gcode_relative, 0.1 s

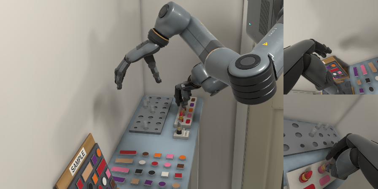R 318 -343 63, 3 -7 -100, 40 -91 8, 10, tips 15 36 122, 25 61 125, 6 64 125, -14 43 57. L 515 74 363, 0 0 -100, -100 0 0, 96, tips 17 13 122, 29 -106 123, 6 -107 125, -18 -107 121. Base. Camera 552 1168 821, -4 -91 -42, -100 6 -4

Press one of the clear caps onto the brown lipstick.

T1 G91 G1 X0.0 Y0.0 Z0.0 A0.0 B0.0 C0.0 S0.0
